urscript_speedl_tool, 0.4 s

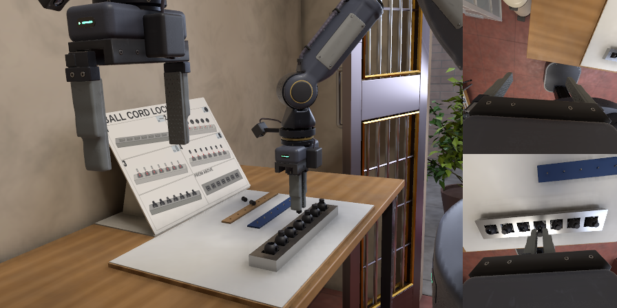R 120 285 867, 0 100 0, 52 0 85, 11. L -87 72 418, 0 100 0, 45 0 89, 110. Camera 369, -1 20 98, 100 5 0

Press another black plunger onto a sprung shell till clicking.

speedl(in_tool([0.001, 0.002, 0.031, -0.03, 0.00, 0.02]), a=5) # right
rq_move(240) # right
speedl(in_tool([0.000, 0.000, 0.000, 0.00, 0.00, 0.00]), a=5) # left
rq_move(0) # left
